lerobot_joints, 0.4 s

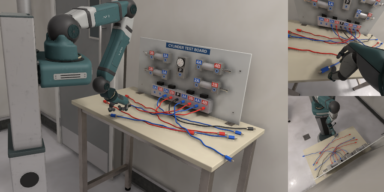R joints -27 69 141 -75 41, 347 181 890, 4 46 -89, 100 -9 0, 21, tips 16 22 106, 17 72 108, 7 44 74. Torso joints 824. Base. Camera -114 -1030 1396, 42 85 -31, 90 -43 5
{"j1.pos": -26.6, "j2.pos": 69.4, "j3.pos": 141.0, "j4.pos": -75.4, "j5.pos": 40.9, "grip.pos": 22, "thumb_x.pos": 16.5, "thumb_y.pos": 22.1, "thumb_z.pos": 106.5, "index_x.pos": 16.6, "index_y.pos": 71.8, "index_z.pos": 108.0, "middle_x.pos": 6.6, "middle_y.pos": 44.0, "middle_z.pos": 74.2, "t1.pos": 824.1, "forward.pos": 0.0, "left.pos": 0.0, "turn_left.pos": 0.0}

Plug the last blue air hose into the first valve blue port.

{"j1.pos": -27.4, "j2.pos": 74.8, "j3.pos": 134.5, "j4.pos": -74.2, "j5.pos": 41.0, "grip.pos": 21, "thumb_x.pos": 16.4, "thumb_y.pos": 21.9, "thumb_z.pos": 106.5, "index_x.pos": 16.3, "index_y.pos": 71.8, "index_z.pos": 107.9, "middle_x.pos": 6.6, "middle_y.pos": 44.0, "middle_z.pos": 74.1, "t1.pos": 824.2, "forward.pos": 0.2, "left.pos": 0.0, "turn_left.pos": 0.0}
